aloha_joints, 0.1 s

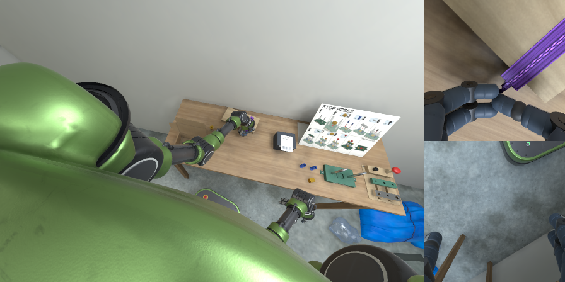R joints 22 -15 95 -42 -80 -86, 308 -393 -15, 0 -2 -100, 31 95 -2, 126, tips 0 -75 146, 12 74 147, -12 74 146. L joints -11 24 55 36 -48 128, 633 51 25, 0 -9 -100, 68 -73 7, 0, tips 0 6 128, 12 -4 130, -12 -3 129. Torso joints 735. Base. Camera 88 29 919, 38 21 -90, 48 -88 0
[-0.193, 0.412, 0.959, 0.637, -0.842, 2.226, 0.00, 0.000, 0.006, 0.128, 0.012, -0.004, 0.130, -0.012, -0.003, 0.129, 0.385, -0.264, 1.657, -0.727, -1.390, -1.500, 1.00, 0.000, -0.075, 0.146, 0.012, 0.074, 0.147, -0.012, 0.074, 0.146, 0.735, 0.000, 0.000, 0.000]

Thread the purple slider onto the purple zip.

[-0.192, 0.418, 0.950, 0.639, -0.840, 2.223, 0.00, 0.000, 0.004, 0.127, 0.012, -0.002, 0.129, -0.012, -0.002, 0.129, 0.385, -0.264, 1.657, -0.727, -1.390, -1.500, 1.00, 0.000, -0.075, 0.146, 0.012, 0.074, 0.147, -0.012, 0.074, 0.147, 0.735, 0.000, 0.000, 0.000]
